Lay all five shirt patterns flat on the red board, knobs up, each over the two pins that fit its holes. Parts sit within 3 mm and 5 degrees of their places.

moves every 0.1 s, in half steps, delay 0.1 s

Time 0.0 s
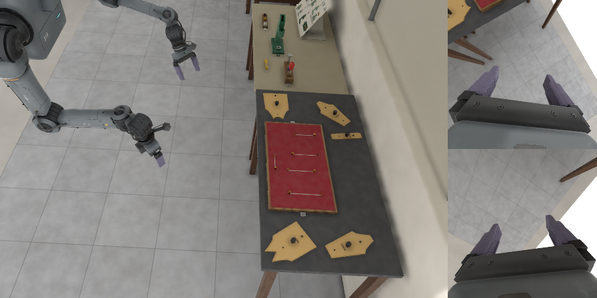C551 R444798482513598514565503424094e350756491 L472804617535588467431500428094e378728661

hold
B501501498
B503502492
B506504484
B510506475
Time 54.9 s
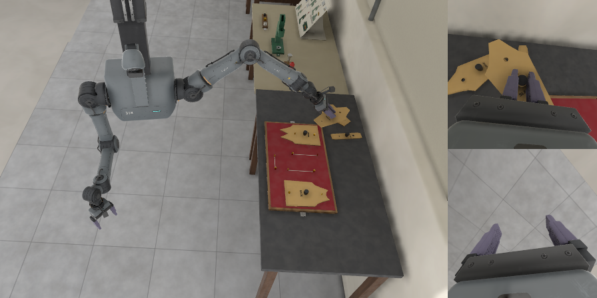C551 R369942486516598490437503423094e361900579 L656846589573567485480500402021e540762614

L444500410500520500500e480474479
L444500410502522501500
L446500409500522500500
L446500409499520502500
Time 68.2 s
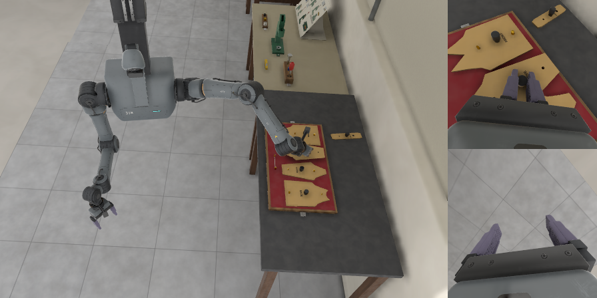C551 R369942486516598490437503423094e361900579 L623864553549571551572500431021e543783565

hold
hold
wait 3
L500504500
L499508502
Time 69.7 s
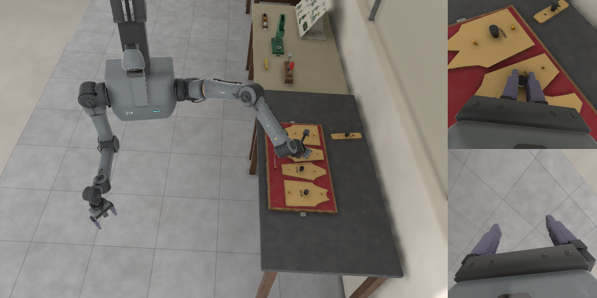C551 R369942486516598490437503423094e361900579 L623869553549571551572500431021e544786564

L500506500
hold
hold
L500500500
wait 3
L500500500500500500511
hold
hold
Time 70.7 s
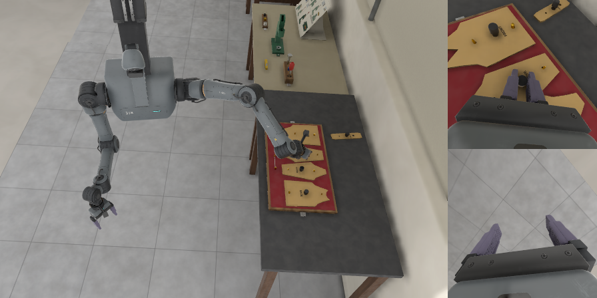C551 R369942486516598490437503423094e361900579 L623870553549571551572500431021e544786564

hold
hold
hold
L500496500
L500490500
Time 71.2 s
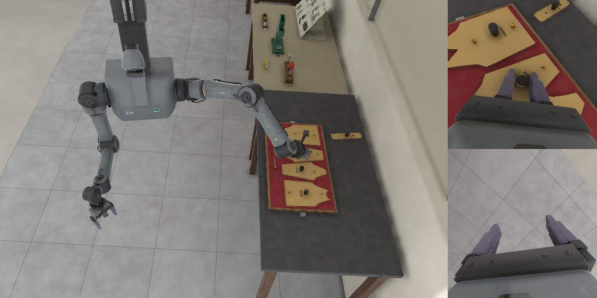C551 R369942486516598490437503423094e361900579 L623870553549571551572500431032e544786564

L505476503500502500510
L519456511500506500500
L538448522501514498500
L561456538503524495500
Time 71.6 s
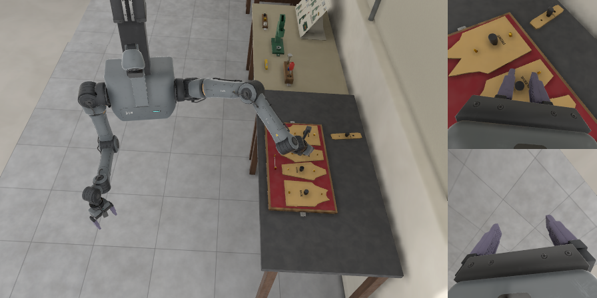C551 R369942485516598490437503423094e361900579 L628861555552570549568500427032e544781568

L578468549505530493500
L584480551503532495500
L584488551503532495500
L587494551503530492500
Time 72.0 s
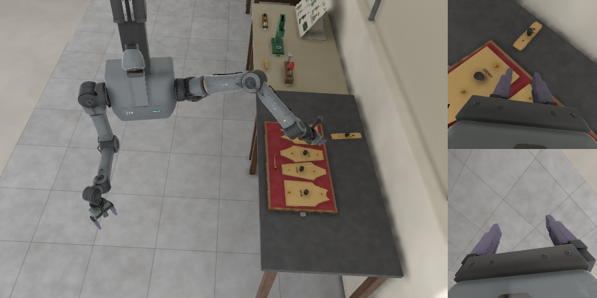C551 R369942486517598490437503423094e361900579 L646856567565567537550500413042e548778582

L587498551503530492500
L587498551502532494500
L587500551502532494500
L586502552502530494500
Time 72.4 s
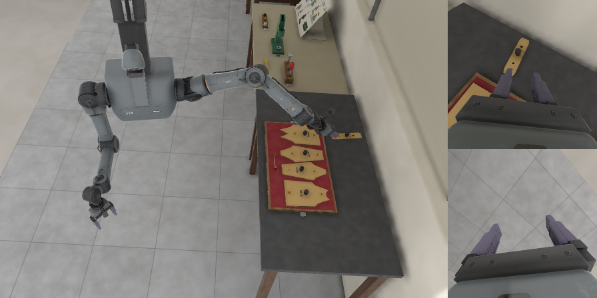C551 R369942486517598490437503423094e361900579 L665856578574563522528500404042e552782594

L581504549500530493500
L574508541500528493500
L556512532499522494500
L533512518501514496500
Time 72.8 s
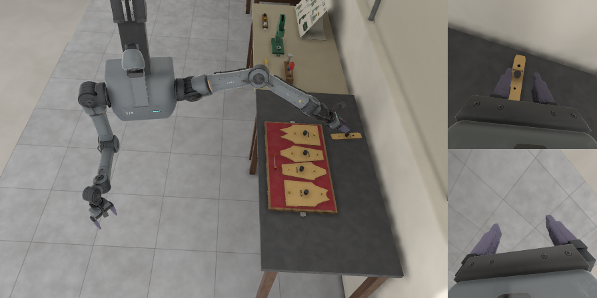C551 R369942486517598490437503423094e361900579 L680857587580560507509500400042e556791602

L515510506500508497500
L504506501
hold
hold
